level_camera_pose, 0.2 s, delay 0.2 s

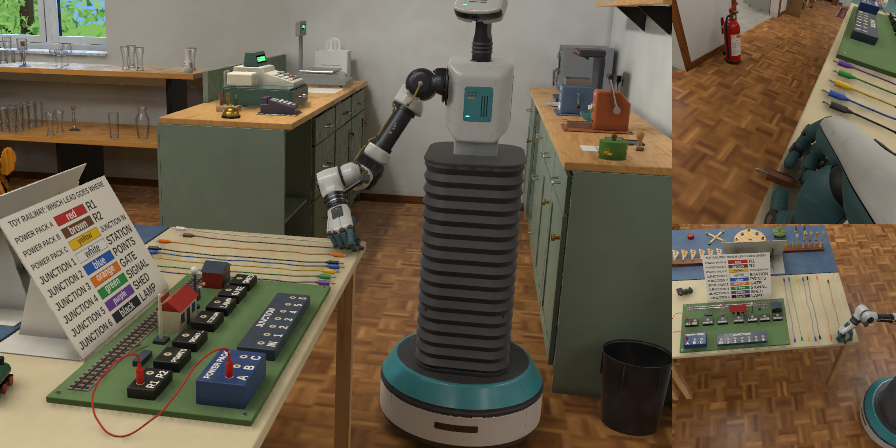R 76 657 2130, 42 91 -5, -13 0 -99, 12, tips 17 27 107, 17 65 108, 6 43 75, -9 40 66, -21 39 60. Base. Camera 1416, 1 26 96, 100 -2 0
R519664783542591495487500401012t500500500i500500500m500500500r500500500l500500500 B500500500

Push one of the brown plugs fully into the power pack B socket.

R519665783542591495487500401005t500504498i501495498m500500497r500500497l500500497
